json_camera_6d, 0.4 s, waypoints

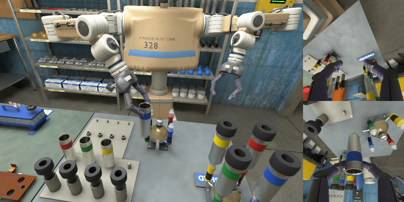R -26 30 568, 51 82 26, 38 -48 79, 35, tips 0 -25 145, 0 27 146. L 316 -26 721, -24 93 27, 79 34 -51, 54, tips 0 36 146, 0 -35 147. Base. Camera 1357, 3 -84 -54
{"right": {"position": [-0.026, 0.030, 0.568], "rotation": [-0.774, 0.301, 0.557, 0.380, -0.483, 0.789], "gripper": 0.035, "thumb": [0.000, -0.025, 0.145], "index": [0.000, 0.027, 0.146]}, "left": {"position": [0.316, -0.026, 0.721], "rotation": [0.564, -0.092, 0.821, 0.791, 0.344, -0.506], "gripper": 0.054, "thumb": [0.000, 0.036, 0.146], "index": [0.000, -0.035, 0.147]}, "base": [0.000, 0.000, 0.000]}

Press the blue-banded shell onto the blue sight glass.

{"right": {"position": [0.056, -0.031, 0.582], "rotation": [-0.774, 0.301, 0.557, 0.377, -0.487, 0.788], "gripper": 0.020, "thumb": [0.000, 0.014, 0.123], "index": [0.000, -0.027, 0.111]}, "left": {"position": [0.316, -0.026, 0.721], "rotation": [0.564, -0.092, 0.820, 0.791, 0.343, -0.506], "gripper": 0.054, "thumb": [0.000, 0.036, 0.145], "index": [0.000, -0.036, 0.147]}, "base": [0.000, 0.000, 0.000]}
